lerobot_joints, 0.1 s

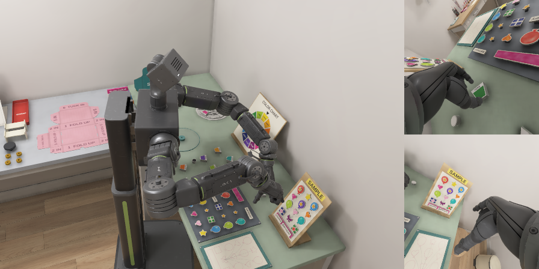R joints 17 111 -7 121 94 -56 33, 440 -381 303, 0 0 -100, 100 0 0, 60, tips 13 -11 103, 13 88 104, 5 36 62, -9 33 56, -18 33 50. L joints 77 10 -99 68 110 -47 -50, 515 -88 37, 0 0 -100, 10 99 0, 23, tips 12 -15 104, 13 -64 105, 5 -36 62, -8 -33 55, -18 -33 50. Torso joints 732. Base. Camera 98 -1173 1265, 9 77 -64, 100 -8 5
{"right_j1.pos": 16.6, "right_j2.pos": 111.0, "right_j3.pos": -6.8, "right_j4.pos": 121.1, "right_j5.pos": 93.8, "right_j6.pos": -56.1, "right_j7.pos": 32.6, "right_grip.pos": 74, "right_thumb_x.pos": 12.7, "right_thumb_y.pos": -10.6, "right_thumb_z.pos": 103.2, "right_index_x.pos": 12.8, "right_index_y.pos": 87.6, "right_index_z.pos": 104.3, "right_middle_x.pos": 4.9, "right_middle_y.pos": 36.5, "right_middle_z.pos": 62.3, "right_ring_x.pos": -8.5, "right_ring_y.pos": 33.5, "right_ring_z.pos": 55.6, "right_little_x.pos": -18.1, "right_little_y.pos": 33.1, "right_little_z.pos": 49.9, "left_j1.pos": 76.9, "left_j2.pos": 10.2, "left_j3.pos": -98.5, "left_j4.pos": 68.0, "left_j5.pos": 110.0, "left_j6.pos": -47.5, "left_j7.pos": -50.1, "left_grip.pos": 28, "left_thumb_x.pos": 12.3, "left_thumb_y.pos": -14.5, "left_thumb_z.pos": 104.3, "left_index_x.pos": 12.7, "left_index_y.pos": -63.6, "left_index_z.pos": 105.3, "left_middle_x.pos": 5.4, "left_middle_y.pos": -36.2, "left_middle_z.pos": 62.2, "left_ring_x.pos": -8.0, "left_ring_y.pos": -33.5, "left_ring_z.pos": 55.4, "left_little_x.pos": -17.9, "left_little_y.pos": -32.7, "left_little_z.pos": 50.2, "t1.pos": 731.6, "forward.pos": 0.0, "left.pos": 0.0, "turn_left.pos": 0.0}

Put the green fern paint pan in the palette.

{"right_j1.pos": 16.6, "right_j2.pos": 111.0, "right_j3.pos": -6.7, "right_j4.pos": 121.1, "right_j5.pos": 93.8, "right_j6.pos": -56.1, "right_j7.pos": 32.6, "right_grip.pos": 74, "right_thumb_x.pos": 12.5, "right_thumb_y.pos": -10.3, "right_thumb_z.pos": 103.3, "right_index_x.pos": 12.7, "right_index_y.pos": 89.0, "right_index_z.pos": 104.2, "right_middle_x.pos": 5.5, "right_middle_y.pos": 36.1, "right_middle_z.pos": 63.0, "right_ring_x.pos": -8.6, "right_ring_y.pos": 33.5, "right_ring_z.pos": 55.6, "right_little_x.pos": -17.9, "right_little_y.pos": 33.2, "right_little_z.pos": 49.9, "left_j1.pos": 75.9, "left_j2.pos": 9.7, "left_j3.pos": -98.5, "left_j4.pos": 66.7, "left_j5.pos": 110.0, "left_j6.pos": -47.3, "left_j7.pos": -51.2, "left_grip.pos": 32, "left_thumb_x.pos": 12.4, "left_thumb_y.pos": -12.5, "left_thumb_z.pos": 104.3, "left_index_x.pos": 12.7, "left_index_y.pos": -65.6, "left_index_z.pos": 105.3, "left_middle_x.pos": 5.4, "left_middle_y.pos": -36.2, "left_middle_z.pos": 62.3, "left_ring_x.pos": -8.1, "left_ring_y.pos": -33.5, "left_ring_z.pos": 55.1, "left_little_x.pos": -17.3, "left_little_y.pos": -32.8, "left_little_z.pos": 49.6, "t1.pos": 731.6, "forward.pos": 0.1, "left.pos": 0.0, "turn_left.pos": 0.0}
